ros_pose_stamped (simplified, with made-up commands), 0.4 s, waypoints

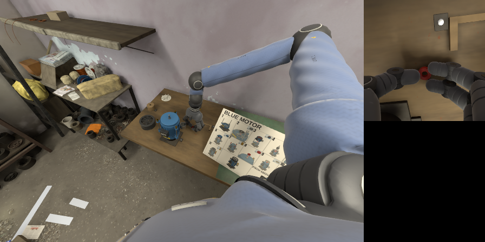R 610 -284 14, 0 0 -100, -83 -56 0, 10, tips 0 -18 158, 15 15 160, -15 13 160. Base. Head -20 49. Camera 130 -33 706, 61 -22 -76, -34 -94 0
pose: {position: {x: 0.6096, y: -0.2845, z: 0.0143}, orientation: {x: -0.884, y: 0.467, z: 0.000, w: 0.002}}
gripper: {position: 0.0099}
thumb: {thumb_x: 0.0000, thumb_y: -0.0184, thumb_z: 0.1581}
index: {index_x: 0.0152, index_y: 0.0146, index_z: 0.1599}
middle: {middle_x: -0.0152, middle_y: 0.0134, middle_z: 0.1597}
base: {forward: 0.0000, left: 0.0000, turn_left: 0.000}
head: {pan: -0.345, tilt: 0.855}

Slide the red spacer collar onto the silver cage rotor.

pose: {position: {x: 0.6076, y: -0.2667, z: 0.1570}, orientation: {x: -0.884, y: 0.467, z: 0.000, w: 0.002}}
gripper: {position: 0.0000}
thumb: {thumb_x: 0.0000, thumb_y: -0.0134, thumb_z: 0.1560}
index: {index_x: 0.0152, index_y: 0.0093, index_z: 0.1568}
middle: {middle_x: -0.0152, middle_y: 0.0096, middle_z: 0.1574}
head: {pan: -0.343, tilt: 0.853}
